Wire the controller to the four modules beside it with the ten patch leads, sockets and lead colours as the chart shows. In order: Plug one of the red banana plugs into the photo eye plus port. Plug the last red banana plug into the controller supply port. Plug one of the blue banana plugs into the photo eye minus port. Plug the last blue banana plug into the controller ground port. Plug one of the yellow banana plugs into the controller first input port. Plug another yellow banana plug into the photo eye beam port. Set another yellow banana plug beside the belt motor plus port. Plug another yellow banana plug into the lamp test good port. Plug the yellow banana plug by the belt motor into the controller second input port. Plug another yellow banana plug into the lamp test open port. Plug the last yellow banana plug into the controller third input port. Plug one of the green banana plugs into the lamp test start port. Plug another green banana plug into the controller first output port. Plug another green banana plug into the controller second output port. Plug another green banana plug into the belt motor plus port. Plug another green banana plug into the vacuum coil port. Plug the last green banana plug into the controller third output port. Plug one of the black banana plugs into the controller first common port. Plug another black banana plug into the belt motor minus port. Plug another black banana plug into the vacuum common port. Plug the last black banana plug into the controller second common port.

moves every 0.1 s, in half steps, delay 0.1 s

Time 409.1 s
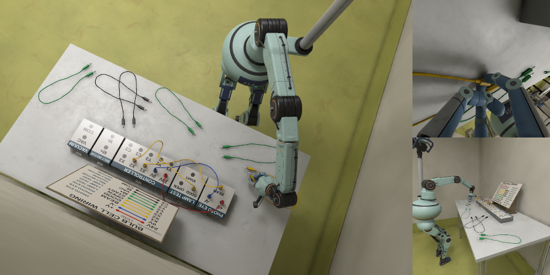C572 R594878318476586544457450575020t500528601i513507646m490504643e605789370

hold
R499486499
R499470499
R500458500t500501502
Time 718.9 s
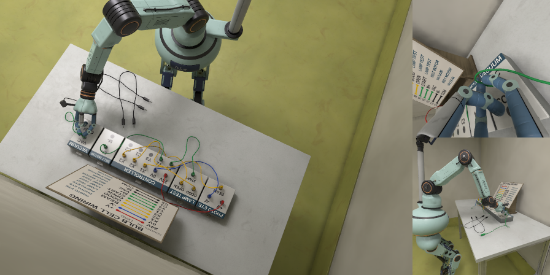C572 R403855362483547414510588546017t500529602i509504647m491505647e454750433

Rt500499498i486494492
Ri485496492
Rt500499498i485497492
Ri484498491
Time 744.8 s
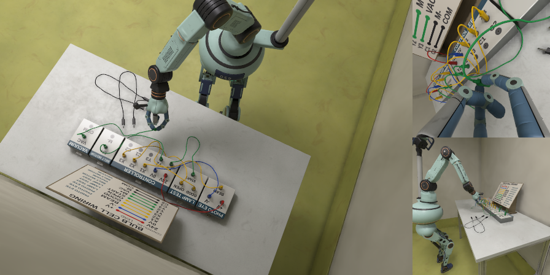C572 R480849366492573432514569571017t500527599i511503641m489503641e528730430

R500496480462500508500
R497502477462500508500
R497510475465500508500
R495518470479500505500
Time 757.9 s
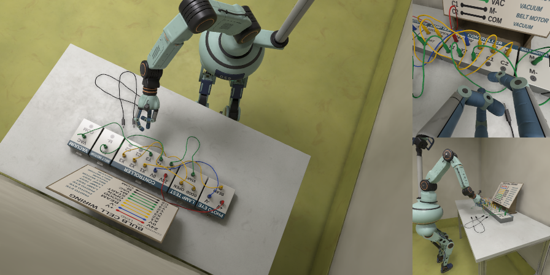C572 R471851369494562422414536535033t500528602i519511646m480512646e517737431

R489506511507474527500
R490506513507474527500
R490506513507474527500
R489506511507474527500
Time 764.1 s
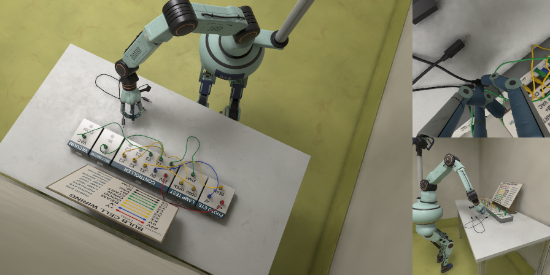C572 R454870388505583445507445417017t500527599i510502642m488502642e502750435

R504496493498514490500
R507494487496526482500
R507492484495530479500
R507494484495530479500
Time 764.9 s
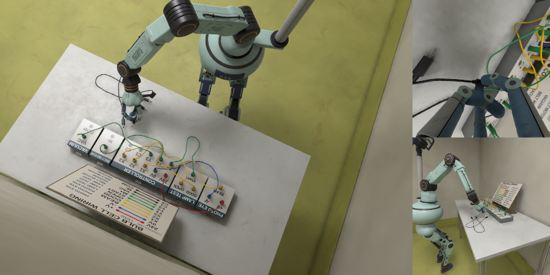C572 R456867383505579439463444425017t500527599i510502642m488502642e503749434

R507494487494530477500
R507494490495530476500
R507494490495528476500
R506494489497528477500
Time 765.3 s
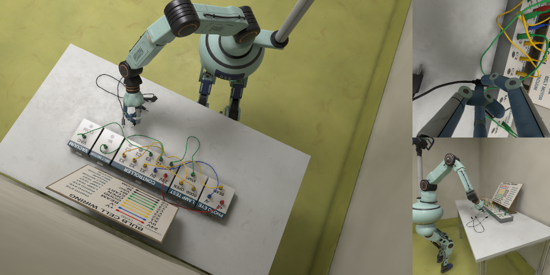C572 R458866380505576435438451439017t500527599i510502642m488502642e504748434

R506492489497528477500
R507492490495528476500
R507492490495528476500
R507492490495528476500
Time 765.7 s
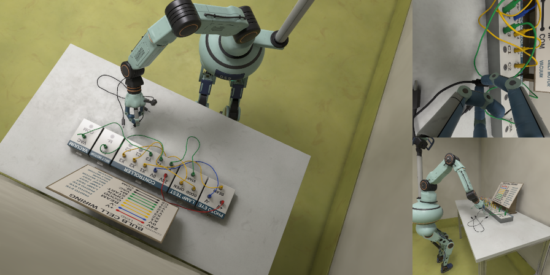C572 R459864378504573432419463455017t500527599i510502642m488502642e505748433

R507492490495528476500
R507492490494528475500
R506492491494528475500
R507492493497528475500
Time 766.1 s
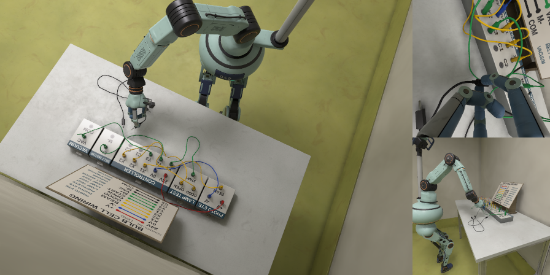C572 R460862376503570428405478476017t500527599i510502642m488502642e506747433

R508492491497528475500
R506492491494526475500
R506492491494526475500
R507492493494526475500
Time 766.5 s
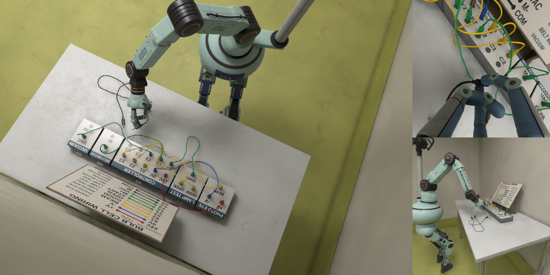C572 R462860374501567425400497496017t500527599i510502642m488502642e507746433

R507490493495526473500
R506490494495526473500
R506490494494526475500
R507488496494526475500
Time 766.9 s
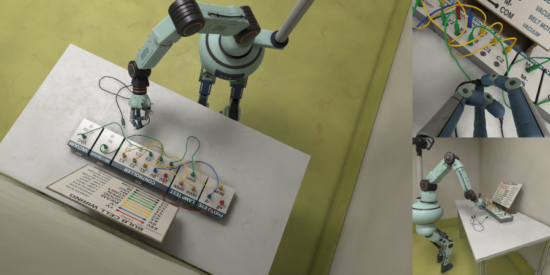C572 R463858372499564423403518516017t500527599i510502642m488502642e508745432

R507488496495526473500
R507488496494526472500
R507488496494526472500
R507488496495524473500
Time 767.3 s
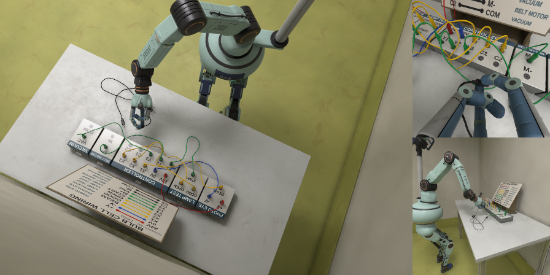C572 R465856371497561420414539533017t500527599i510502642m488502642e509743432

R506488497494524475500
R506488497493526473500
R507488498493526473500
R507486498494524472500
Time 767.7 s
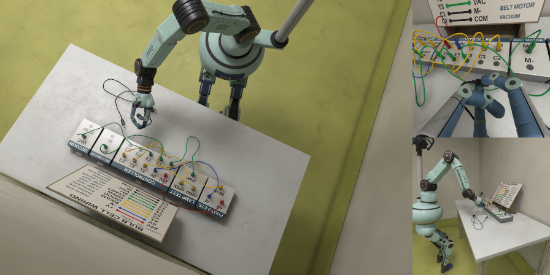C572 R466853371494558419431557546017t500527599i510502642m488502642e511742432

R507486498494522472500
R506486497493524473500
R506488497491524472500
R508486497491524472500
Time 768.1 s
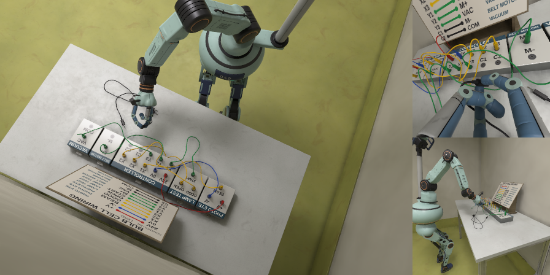C572 R467850370491555417454572552017t500527599i510502642m488502642e513739433

R507484496493524473500
R507486496491522472500
R507488493491522472500
R506488491491522472500
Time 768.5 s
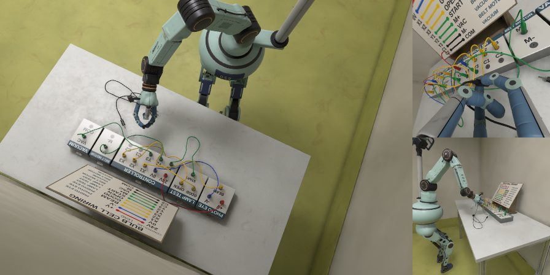C572 R469846369488551415480583553017t500527599i510502642m488502642e515738433

R504496487490522470500
R501506482491518472500
R497516472494508483500
R494522466497498494500
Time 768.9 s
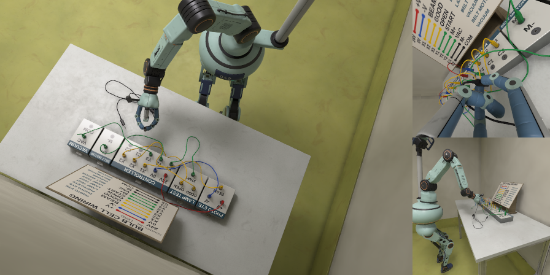C572 R469846366486549414506587548017t500527599i510502642m488502642e516738431

R495514476
hold
hold
hold
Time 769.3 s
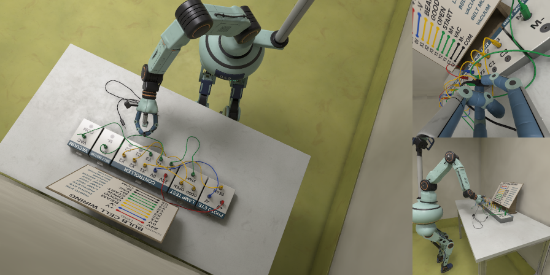C572 R469849362488548413506588548017t500527599i510502642m488502642e514742428

hold
hold
hold
hold
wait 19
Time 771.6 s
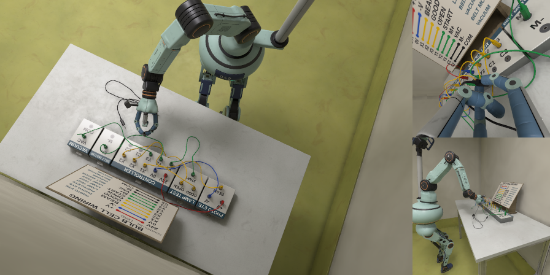C572 R469849362488548413506588548017t500527599i510502642m488502642e514741428

hold
hold
hold
hold
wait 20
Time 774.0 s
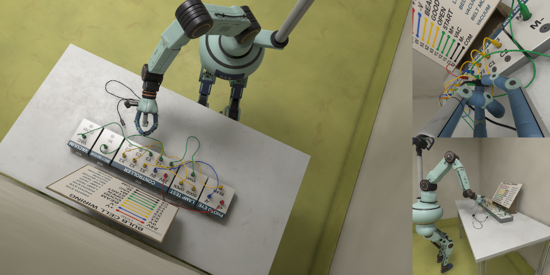C572 R469849362488548413506588548017t500527599i510502642m488502642e514741428

hold
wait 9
R480508483
R461514468503500500500
R461524468
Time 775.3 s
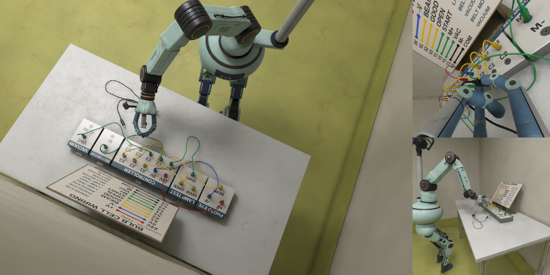C572 R466850359488548413506588548017t500527599i510502642m488502642e513743428

R473528473501502499500
R488530480501502499500
R500528486
R507518487
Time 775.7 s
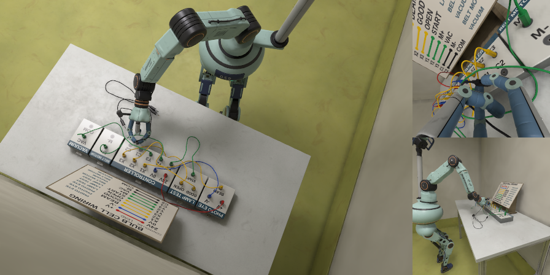C572 R461856354488550414507587549017t500527599i510502642m488502642e509749424

R508508483
R510502479
R511500477
R511500480
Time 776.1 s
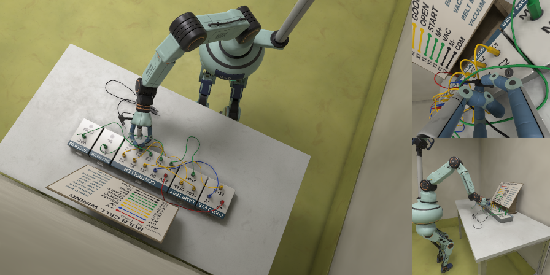C572 R463858350488550414507587549017t500527599i510502642m488502642e510751422

R507500484
R501498496
R497498509
R496498510
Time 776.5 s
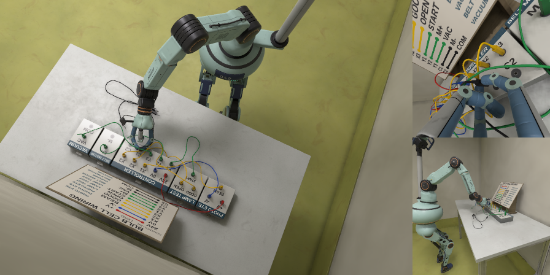C572 R464857348488550414507587549017t500527599i510502642m488502642e511751421

hold
hold
hold
R501500501
hold
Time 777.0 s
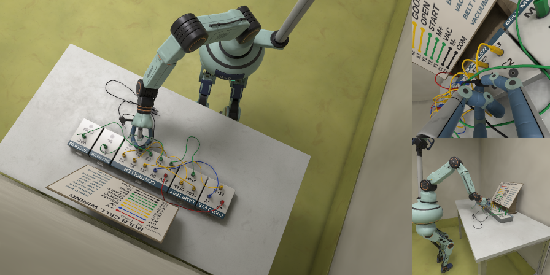C572 R464857348488550414507587549017t500527599i510502642m488502642e510751421

R501502501
R501506501
R500508500
R500510500
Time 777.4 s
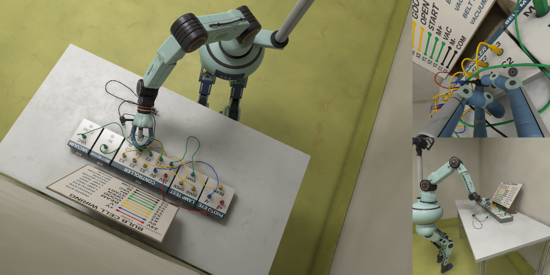C572 R464858349488550414507587549017t500527599i510502642m488502642e510751421

R500512500
R500510500
R500506500
hold
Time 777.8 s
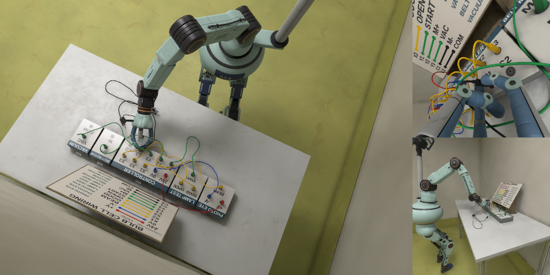C572 R464860349488550414507587549017t500527599i510502642m488502642e509753420

hold
hold
R501502499503498503500
R503504497503496506500
R501510499503498506500
